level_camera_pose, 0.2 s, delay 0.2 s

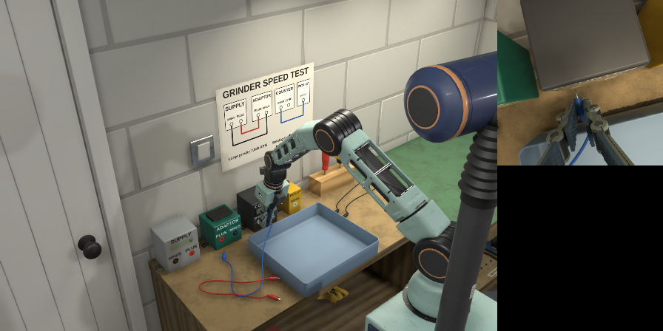R 15 981 1355, -15 97 21, 80 0 59, 12. Base. Camera 1045, -2 49 87, 100 5 0
R504745589485597521580500559012 B500500500

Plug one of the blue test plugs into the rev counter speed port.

R502746591485597521580500559000
